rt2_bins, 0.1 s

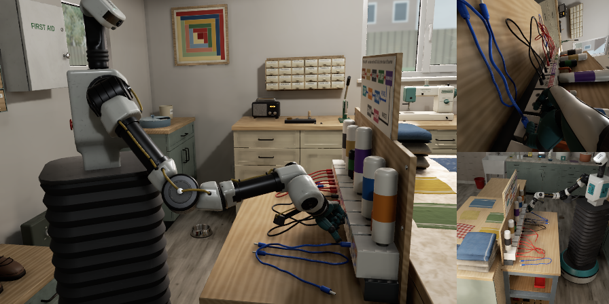R 594 -425 102, 53 -28 -80, 46 89 0, 14, tips 17 26 106, 17 67 108, 6 44 74, -10 40 64, -22 39 59. Base. Camera -15 -1289 593, 30 93 -22, 95 -32 -4

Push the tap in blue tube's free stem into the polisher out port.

0 119 123 127 129 129 115 220 128 128 128 128 128 128 128 128 128 128 128 128 128 128 128 128 128 128
